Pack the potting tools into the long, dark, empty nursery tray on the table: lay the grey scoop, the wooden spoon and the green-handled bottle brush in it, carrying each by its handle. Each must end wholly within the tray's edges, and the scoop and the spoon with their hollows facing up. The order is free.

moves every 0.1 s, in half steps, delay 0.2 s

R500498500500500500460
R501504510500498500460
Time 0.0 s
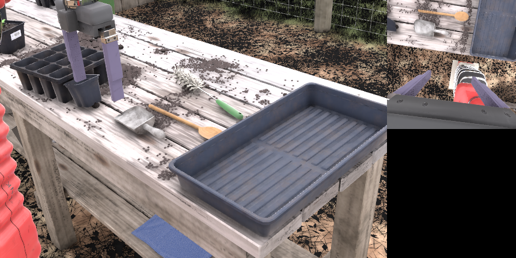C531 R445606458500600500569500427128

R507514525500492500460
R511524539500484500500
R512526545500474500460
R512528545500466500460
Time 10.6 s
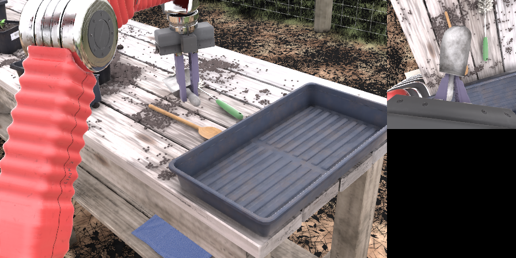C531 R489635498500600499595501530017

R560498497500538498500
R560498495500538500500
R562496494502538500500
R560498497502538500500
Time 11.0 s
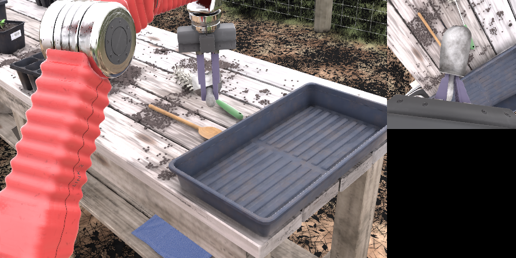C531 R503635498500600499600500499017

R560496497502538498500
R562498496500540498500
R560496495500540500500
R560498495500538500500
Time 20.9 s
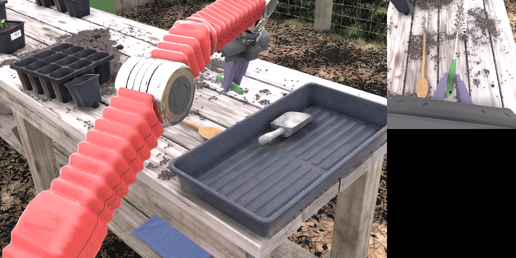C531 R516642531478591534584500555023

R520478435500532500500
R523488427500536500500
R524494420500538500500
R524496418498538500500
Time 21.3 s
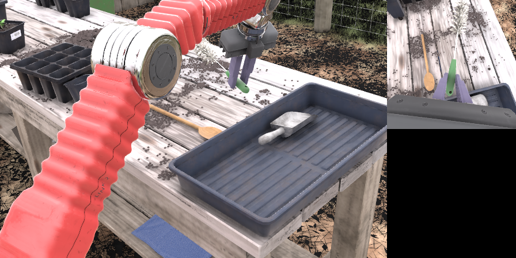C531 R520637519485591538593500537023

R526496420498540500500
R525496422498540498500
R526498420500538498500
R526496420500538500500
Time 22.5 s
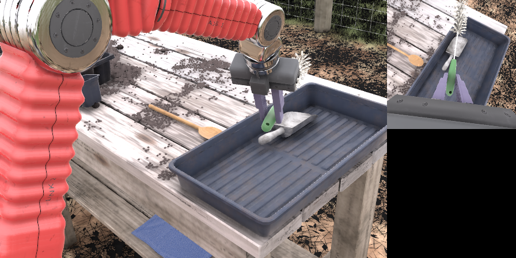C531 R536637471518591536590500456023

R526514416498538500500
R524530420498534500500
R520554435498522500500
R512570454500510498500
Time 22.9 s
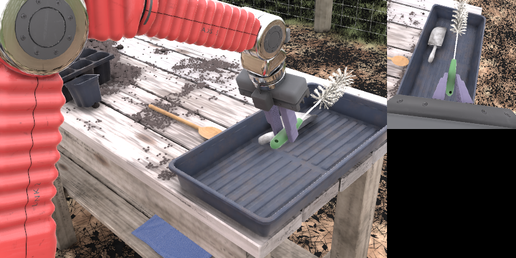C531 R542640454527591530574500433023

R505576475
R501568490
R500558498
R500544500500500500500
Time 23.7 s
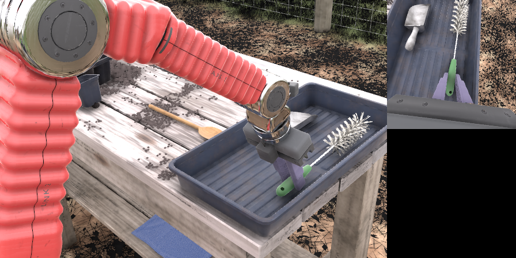C531 R544663446529591528569500428023

hold
hold
hold
hold
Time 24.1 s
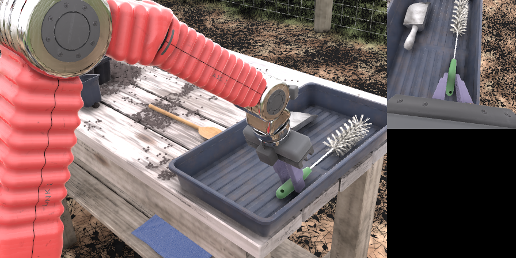C531 R544664446529592528569500428023

hold
hold
hold
hold
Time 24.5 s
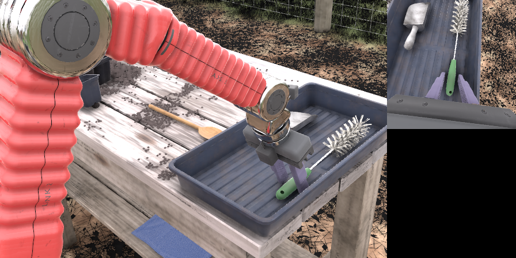C531 R544664446529592528569500428041

hold
R500478500
R500452500
R496422502500496500500
R493404509498490502500
R479404525495478505500
R463418543493468507500
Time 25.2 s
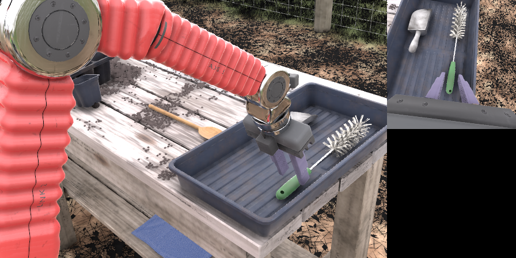C531 R544656446529591528570500428041

R449446561493464507500
R442470570493462505500
R439490576491460505500
R437496574491460505500
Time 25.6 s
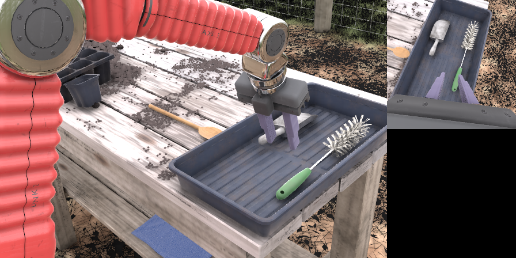C531 R537639454520593529582500443041

R439500574491460505500
R437498574491460505500
R439500574490462503500
R439498574490462503500
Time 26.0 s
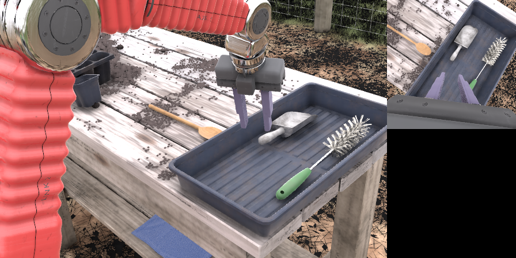C531 R525638469510596527595499468041

R439500574490460503500
R441500574492460501500
R440498572492462501500
R440498572492462499500
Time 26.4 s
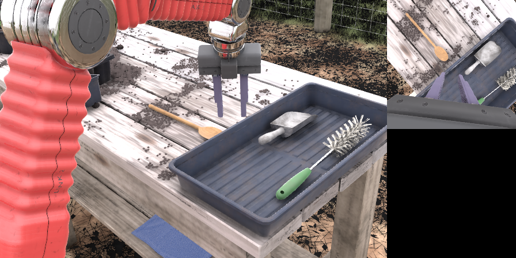C531 R512638484501598520600500495041

R441498574490462499500
R441498574490460499500
R441500574492460497500
R440500572492462497500
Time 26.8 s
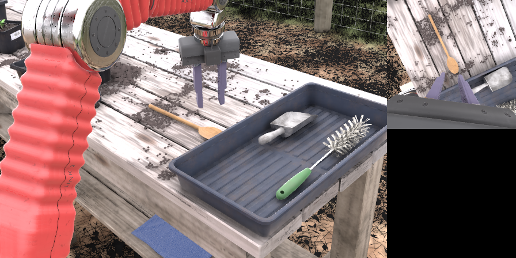C531 R500638499497599513597500523041

R440500572492462497500
R445504573491462495500
R446512571493464495500
R448522567495468495500
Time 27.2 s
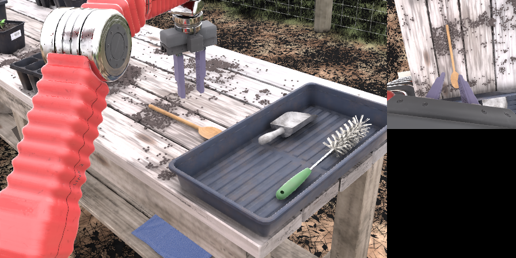C531 R489639512497600506589500545041

R456536556496476497500
R465550545498484498500
R479550529
R490536513
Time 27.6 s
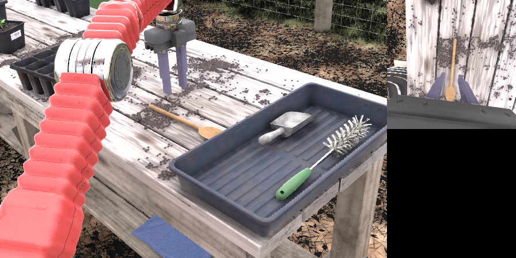C531 R477643527500600500574500567041

R499520504
R498512500
hold
hold
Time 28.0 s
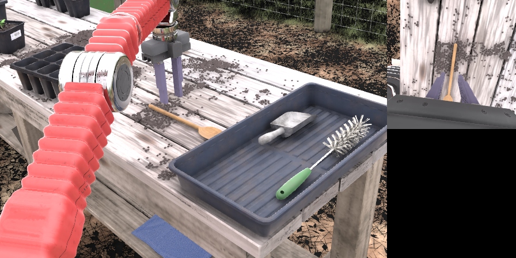C531 R475652531500600500572500569041

hold
R500514500500498500500
R500530502
R500542502500498500500
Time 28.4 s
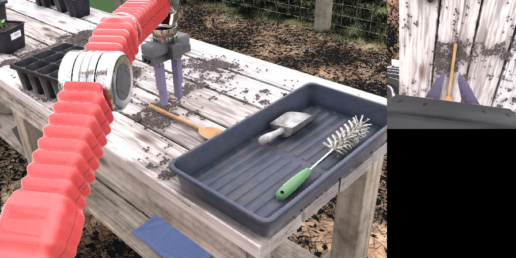C531 R475652531500600500572500569041

R500542500500498498500
R500540500
R500534500
R500524500
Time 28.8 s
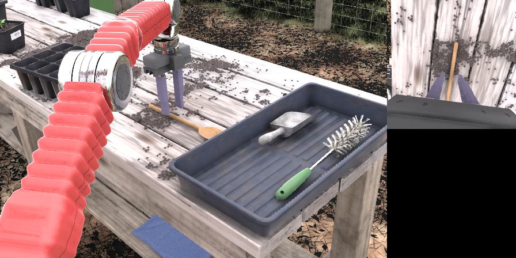C531 R475661531500600500571500570041

R500518498
hold
hold
hold
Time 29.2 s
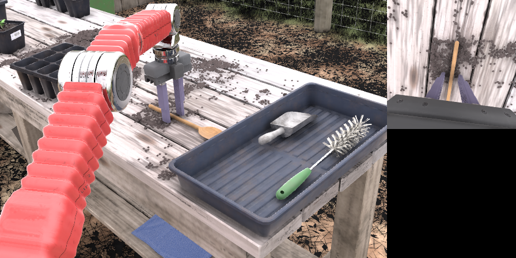C531 R475666531501600500571500570041

hold
hold
hold
hold
hold
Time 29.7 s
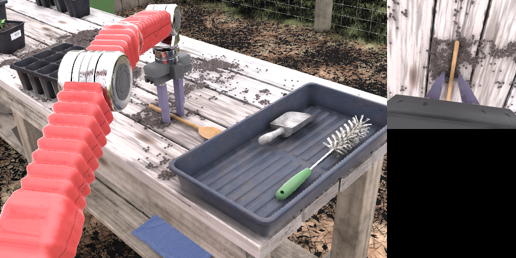C531 R475666531501600500571500570041

hold
hold
R500498500500500500460
hold
hold
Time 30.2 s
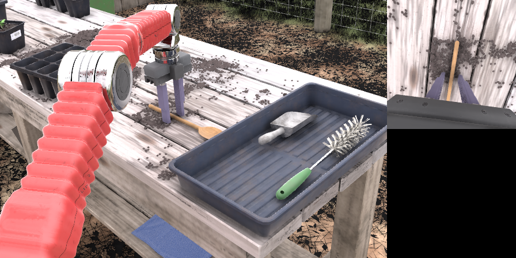C531 R475666531501600500571500570041

hold
hold
hold
hold
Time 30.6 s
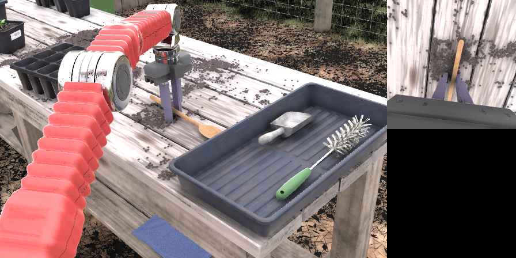C531 R475666531501600500571500570020

hold
R498494500
R498480500
R500460500
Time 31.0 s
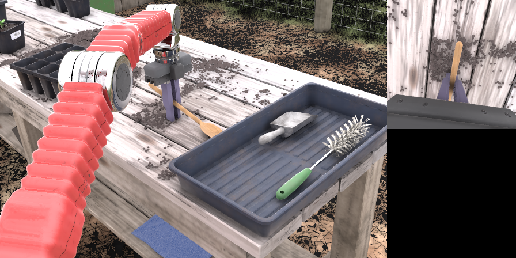C531 R475667531501600500571500570011

R502436498
R503418496
R514404486500504500500
R529404474500510500500
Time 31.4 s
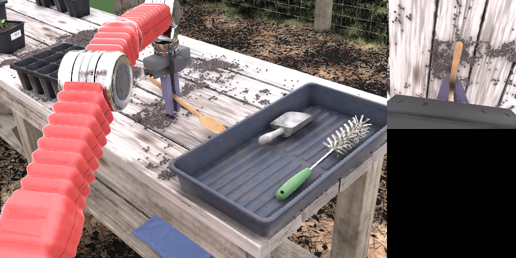C531 R475660531500600500571500570011

R546424462500522500500
R555450457500532500500
R559474454498538500500
R559486454498540500500
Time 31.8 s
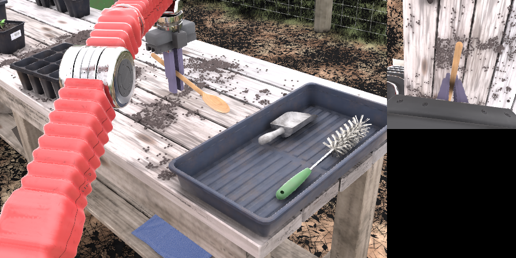C531 R479643528500600500574499567011

R557496455500540500500
R557496453500540500500
R557496453500538500500
R557498455500538500500
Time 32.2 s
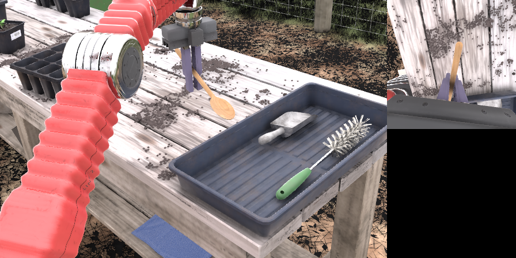C531 R492639518500600500591500541011

R557496455500540498500
R557496453500540498500
R557496453500540500500
R557496453500538500500
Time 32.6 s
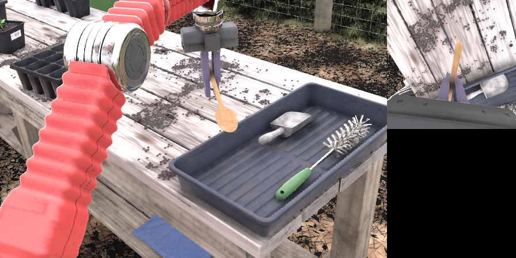C531 R504639509500600500599500515011

R557498455498538500500
R557496455498538500500
R559498454500540500500
R557498455500540498500
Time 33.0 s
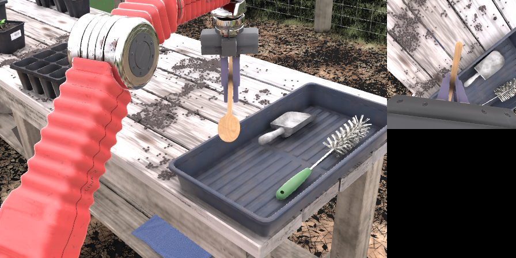C531 R516639500500600500599500487011

R557498455500540498500
R557498453498540500500
R557496453500540500500
R557500455500538498500
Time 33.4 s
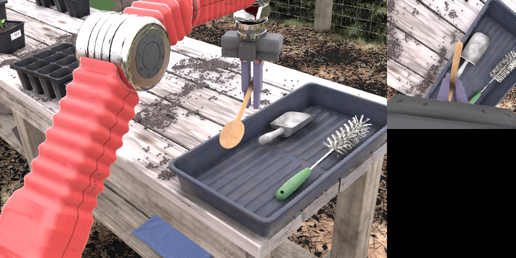C531 R528639491500600500592500460011

R559512452500538498500
R559532452500534500500
R549556460500524500500
R535570472
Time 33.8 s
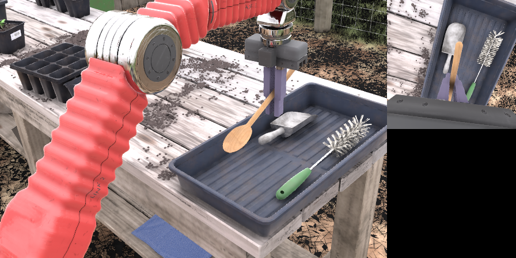C531 R540640481500600500577500436011

R518574484
R505568493
R500558498
R500544500500502500500
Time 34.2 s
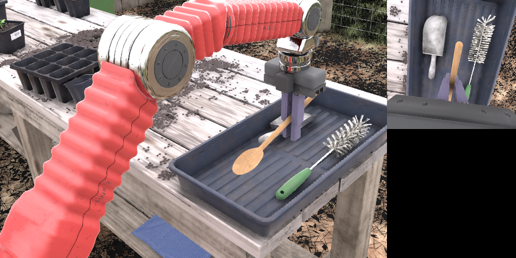C531 R547652475500600500570500428011

R500528500
R500518500
R500508498
R500504500500500500518
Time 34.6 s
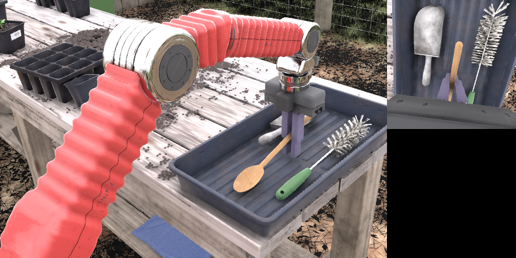C531 R548664475500600500569500428011

hold
R498498500
hold
hold
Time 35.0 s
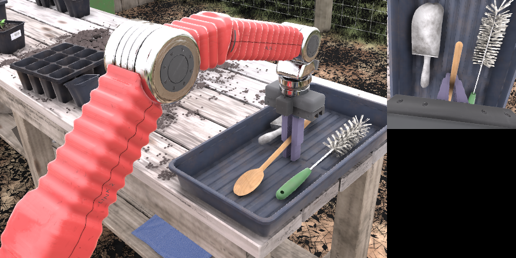C531 R548666475500600500569500428011

hold
hold
hold
R500482500
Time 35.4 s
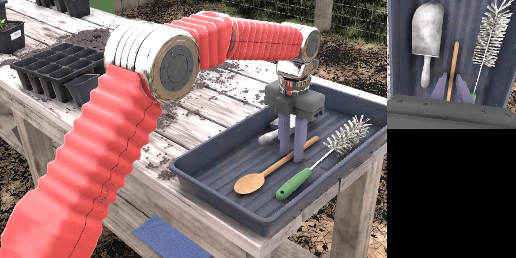C531 R548665475500600500569500428029

R500464500
R500442500
R500426498500500500540
R498406496500500500540
R495396493500500500540
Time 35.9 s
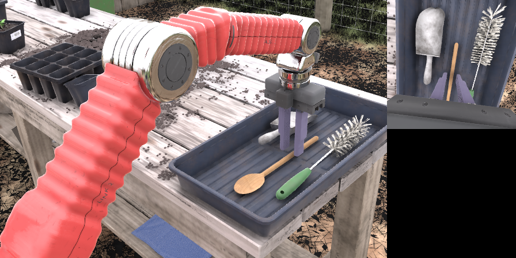C531 R548660475500600500569500428029

R488394487500500500540
R484400484500500500540
R482414482500500500532
R484428482
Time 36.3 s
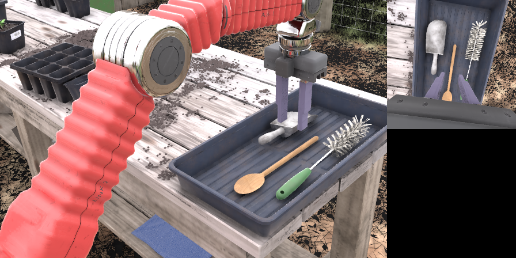C531 R547640474501600501569500428048

R486446484
R488462487
R493480493
hold
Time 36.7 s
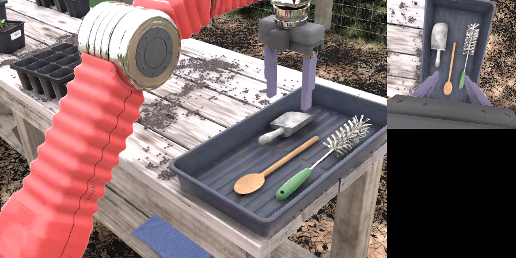C531 R544626471501600501569500428080

hold
hold
hold
hold
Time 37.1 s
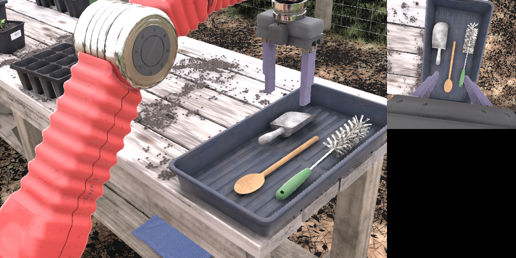C531 R542623469501600501569500428080

hold
hold
hold
hold
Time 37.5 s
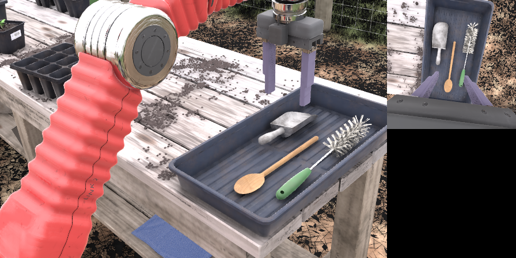C531 R542623469501600501569500428080

hold
hold
hold
hold
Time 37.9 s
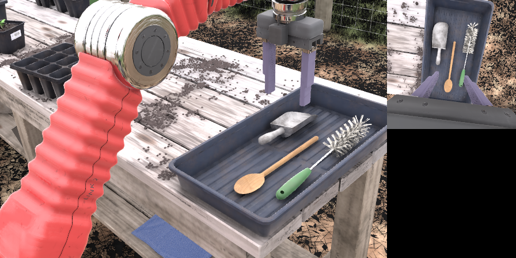C531 R542623469501600501569500428080

done
